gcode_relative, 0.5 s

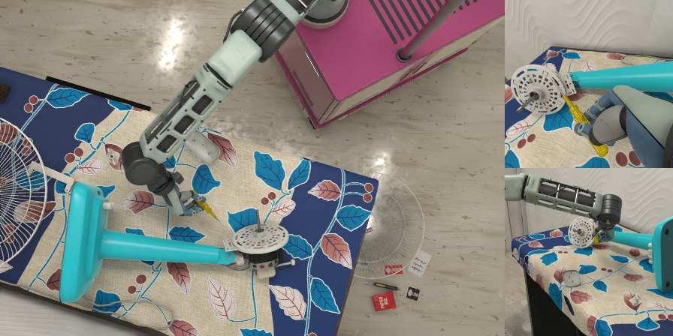R 897 359 126, -67 25 -70, 59 76 -29, 7, tips 19 34 104, 15 56 107, 3 50 106, -11 45 101, -15 30 77. Camera 784 449 1352, -4 -9 -100, -88 47 0

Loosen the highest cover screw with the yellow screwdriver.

G91 G1 X-38.8 Y9.8 Z14.8 A-10.0 B31.7 C-11.9 S0.0
